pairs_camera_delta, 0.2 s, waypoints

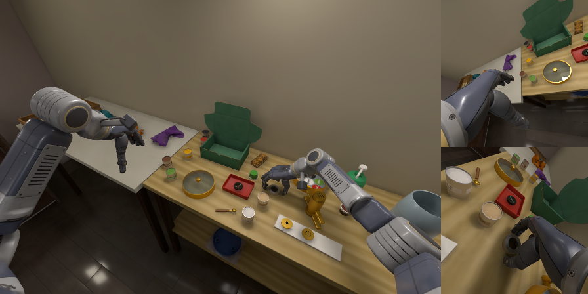R 228 178 795, 0 77 64, -87 -32 38, 60, tips 15 9 124, 24 84 126, 6 84 125, -10 40 66, -22 39 60. L -264 23 562, 0 78 63, -9 62 -78, 96, tips 15 12 123, 21 -106 124, 4 -106 125, -13 -107 122, -28 -104 102. Base. Camera 1387, 0 -78 -63

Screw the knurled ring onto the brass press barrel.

R: position x=+0 y=+0 z=+0 grip=-17 thumb thumb_x=+0 thumb_y=+12 thumb_z=+0 index index_x=+0 index_y=-11 index_z=+0 middle middle_x=+0 middle_y=-12 middle_z=+0 ring ring_x=+0 ring_y=+0 ring_z=+0 little little_x=+0 little_y=+0 little_z=+0 | L: position x=+0 y=+0 z=+0 rotation rx=+0.1 ry=+0.0 rz=+0.0 | base forward=+0 left=+0 turn_left=+0.0
